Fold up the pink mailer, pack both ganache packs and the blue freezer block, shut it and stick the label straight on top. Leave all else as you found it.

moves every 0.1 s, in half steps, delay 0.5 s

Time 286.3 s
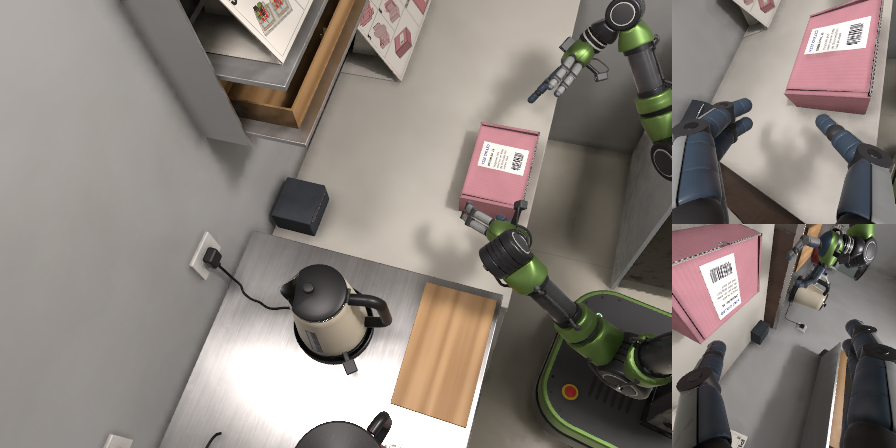C561 R574789481428526435515415450126t500424645i512574647m488574647e648807443 L535808414469556577585553496070t500544645i512457647m488457646e597811327

hold
R462516467497496497500 L519518542499500499500t500494500i500506500m500506500
R424534434495492491500 L536536584496502498500t500488500i500512500m500512500
R394546410493488490500 L547552614t500488500i500512500m500512500
R388548407493488490500 L546554613496502498500t500488500i500512500m500512500
R388548407493490490500 L534552582t500488500i500512500m500512500
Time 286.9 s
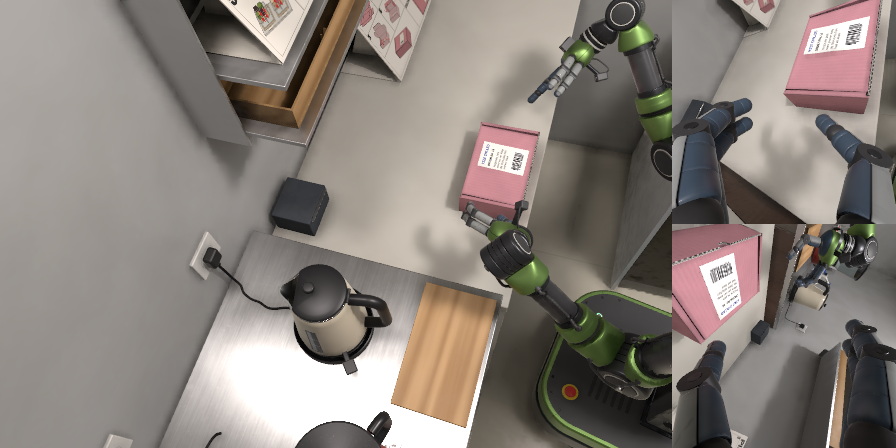C561 R574789481428526435515415450126t500424645i512574647m488574647e648807443 L536808413469556577585553496070t500544645i512457647m488457646e598812326

R395548411493490490500 L522544545497502500500t500488500i500512500m500512500
R420546430495492491500 L509540516t500498500i500502500m500501500
R450544454497494494500 L504536502t500495499i500505499m500504499
R477542478 L501526499t500498500i500501500m500501500
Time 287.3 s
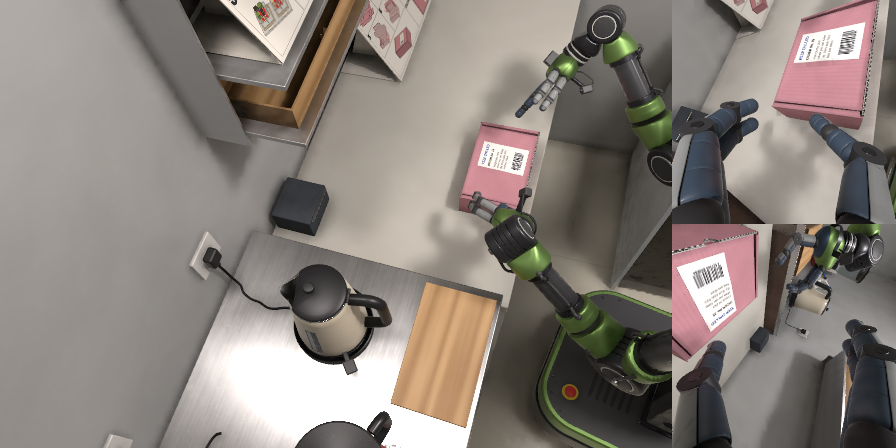C561 R561795470433527431513412454126t500424645i512574647m488574647e643808439 L541815428470558576585552494049t500534645i512467647m488467647e597811331

R493542493 L500518497t500497500i500505499m500505499
R499536499 Lt500496499i500506498m500507498
R499526499 Lt500494499i500509498m500509498
R507518493 Lt500495499
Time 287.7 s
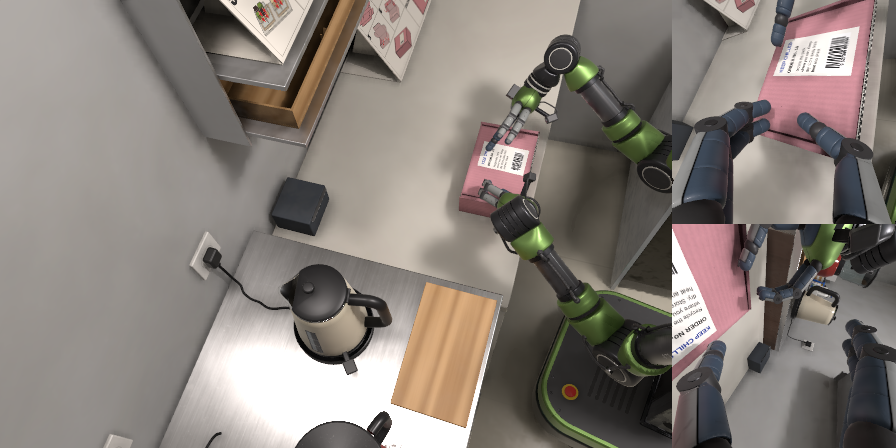C561 R545803457439527426511410458126t500424645i512574647m488574647e638807437 L545822436471559575585552492028t500523645i512478647m488478647e597811332

R518512487t500492497 Lt500497500i500506499m500505499
R533510480t500489496 Lt500509504i500496502m500496502
R543508479t500486495 L500502497t500512505
R551508478t500484494 Lt500514505
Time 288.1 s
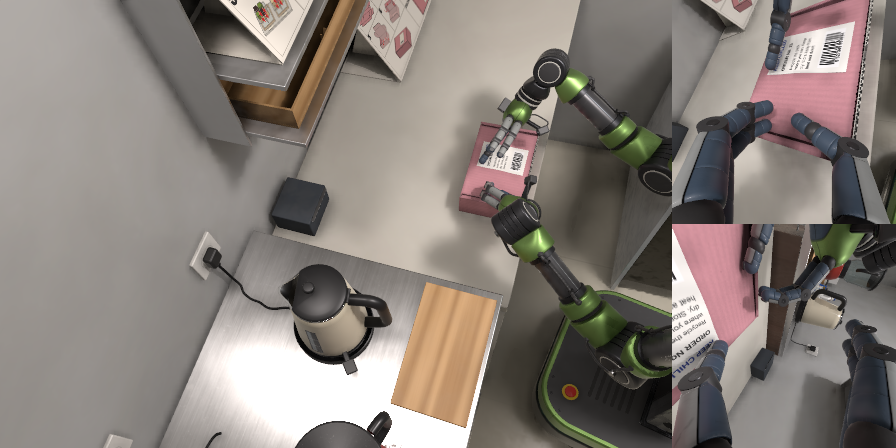C561 R543810455440528425511410457126t500430647i512574647m488574647e639808435 L546824436471558576585552492016t500514643i512482645m488482645e598811332

R552506480t500483493 Lt500514505
R553508481t500482492 Lt500515504
R553508481t500481491 Lt500517505
R553510481t500481491 Lt500518504
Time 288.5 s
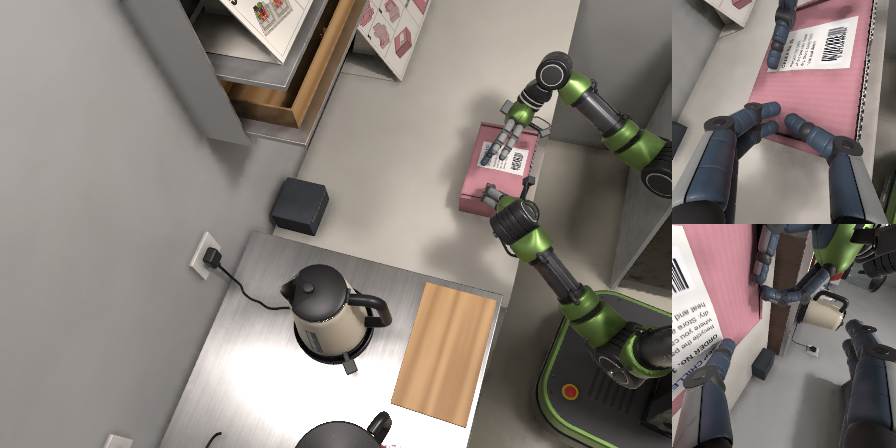C561 R545811453439528426512411457123t500434649i512574647m488574647e642809432 L545825436471559576585552492008t500510642i512486645m488486645e597811332

R553510481t500480490 Lt500519505
R550510484t500480490 L506508500499500499500t500519504
R547510490t500479489 Lt500520504
R539510505 Lt500520504
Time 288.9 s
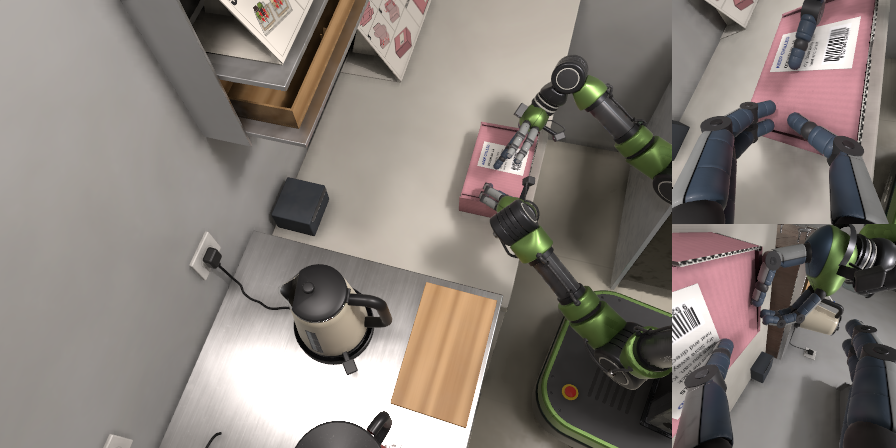C561 R553810450439528426512411457125t500432648i512574647m488574647e647810429 L545825436470558576585552493013t500513644i512483647m488482646e597811332

R533510524t500479489 Lt500521504
R528510540t500479489
R524510551t500478488 Lt500521504
R520510555t500477487 Lt500521504
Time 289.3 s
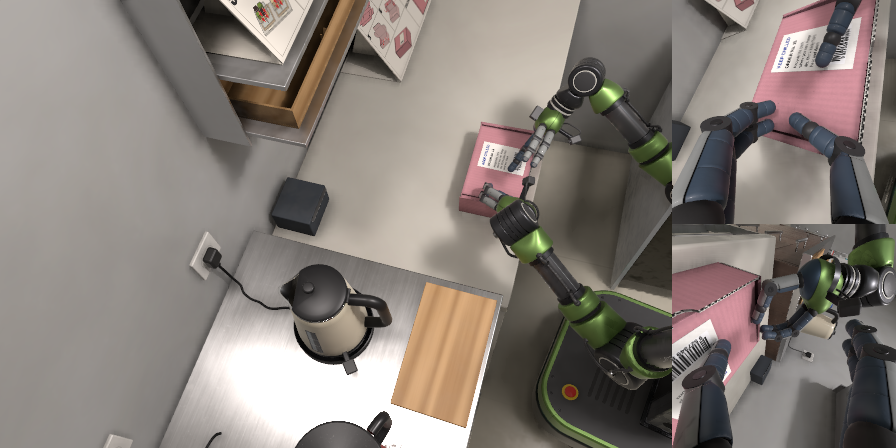C561 R561810447439528426513411456126t500429647i512574647m488574647e653812424 L544824436470558576585553493015t500514644i512483647m488482646e597811332

R513510553t500476487 Lt500522504
R495510542t500475486
R479510533t500474486
R465510527t500474485 L503514500t500522504
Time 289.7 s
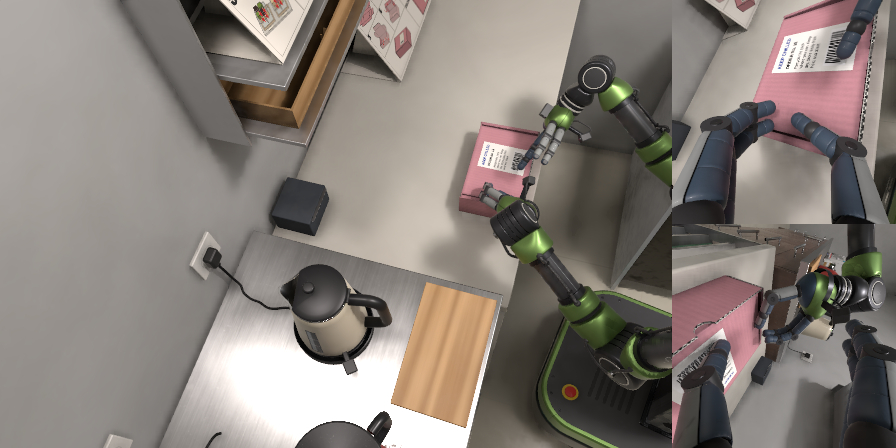C561 R567810451440527425513410457126t500429647i512574647m488574647e654812424 L545824436470558576585553493018t500517644i512483647m488482646e597811332

R454510523t500473485
R449512522t500473484
R447514522 Lt500521504
R447516522t500473483
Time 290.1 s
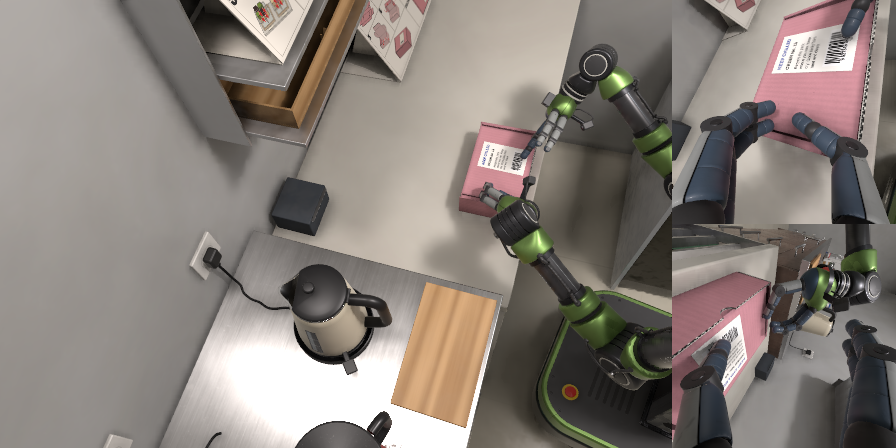C561 R568810458440527425512410458126t500429647i512574647m488574647e651811429 L545824436470558576585553494019t500518645i512483647m488482646e597811332

R445516520t500473483 Lt500521504
R447516519t500472483
R450516519t500471483
R454516518 Lt500520504
